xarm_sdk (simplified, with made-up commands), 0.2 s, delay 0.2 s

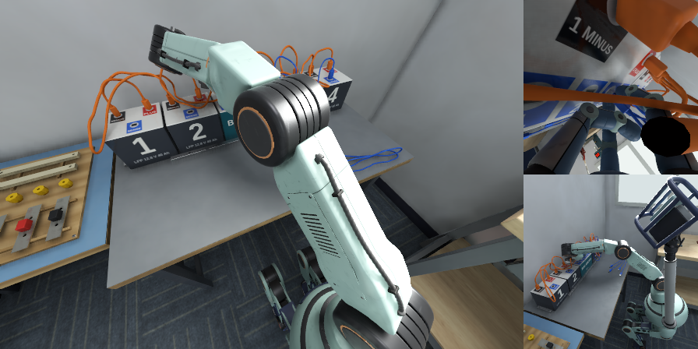R 609 -12 137, 7 -78 -62, 16 -60 78, 19, tips 0 28 102, 14 8 149, -8 1 146. Base. Camera 86 180 448, 54 -24 -81, -41 -91 0
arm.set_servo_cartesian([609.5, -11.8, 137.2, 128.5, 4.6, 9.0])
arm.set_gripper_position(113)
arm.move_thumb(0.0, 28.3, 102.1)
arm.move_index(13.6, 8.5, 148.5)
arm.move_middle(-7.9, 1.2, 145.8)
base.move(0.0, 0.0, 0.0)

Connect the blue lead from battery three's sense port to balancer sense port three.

arm.set_servo_cartesian([613.5, -11.3, 132.7, 130.3, 0.4, 0.0])
arm.set_gripper_position(23)
arm.move_thumb(0.0, 28.0, 101.5)
arm.move_index(0.4, 1.6, 142.3)
arm.move_middle(6.4, -0.8, 138.6)
